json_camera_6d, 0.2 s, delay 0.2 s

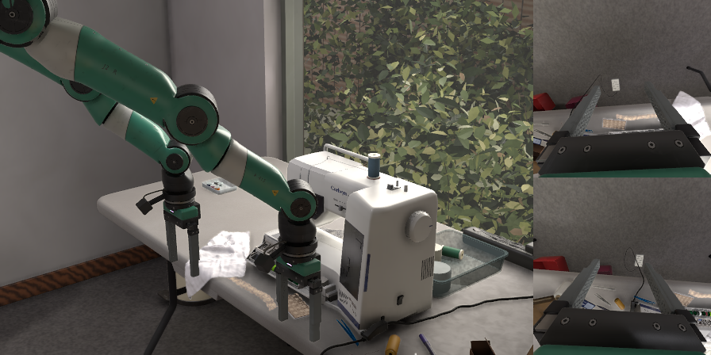R 58 269 1359, 2 94 34, -60 -26 76, 80. L -180 186 1605, 2 94 34, -60 -26 76, 80. Base. Camera 1625, -2 -94 -34
{"right": {"position": [0.058, 0.269, 1.359], "rotation": [-0.801, 0.217, -0.558, -0.598, -0.258, 0.759], "gripper": 0.080}, "left": {"position": [-0.180, 0.186, 1.605], "rotation": [-0.801, 0.217, -0.558, -0.598, -0.258, 0.759], "gripper": 0.080}, "base": [0.000, 0.000, 0.000]}

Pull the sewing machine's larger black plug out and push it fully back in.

{"right": {"position": [0.058, 0.269, 1.360], "rotation": [-0.801, 0.217, -0.558, -0.598, -0.259, 0.759], "gripper": 0.080}, "left": {"position": [-0.180, 0.186, 1.606], "rotation": [-0.801, 0.217, -0.558, -0.598, -0.259, 0.758], "gripper": 0.080}, "base": [0.005, -0.037, 0.000]}
